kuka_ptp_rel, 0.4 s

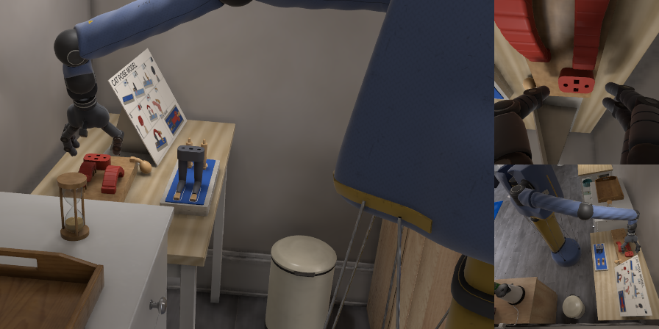R joints 88 -3 -123 50 -73 -4 113, 997 -31 101, 24 -36 -90, 83 55 0, 98, tips 0 -60 176, 15 61 178, -15 61 178. Torso joints 838. Base. Camera -240 1052 801, 50 -76 -41, -82 -57 6

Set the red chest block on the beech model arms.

PTP_REL {A1 -2.34, A2 -0.61, A3 -0.53, A4 -2.86, A5 1.35, A6 -0.57, A7 -1.33}
GRIP(87.9)
SET_thumb({thumb_x 0.0, thumb_y 2.5, thumb_z 0.0})
SET_index({index_x 0.0, index_y -6.0, index_z 0.0})
SET_middle({middle_x 0.0, middle_y -6.2, middle_z 0.0})
